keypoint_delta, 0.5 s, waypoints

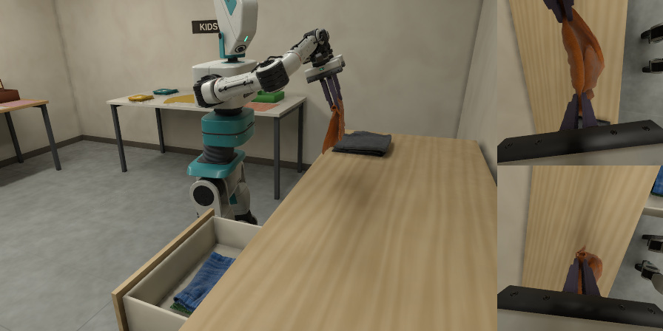R 318 281 1308, 33 94 -10, -89 34 30, 8. L 371 281 1480, 32 94 -10, -89 34 30, 8. Base. Camera 1436, -1 36 93, 100 3 0

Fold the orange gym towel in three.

R499499500496502502504499499 L499499501504499499496502502 B536498422
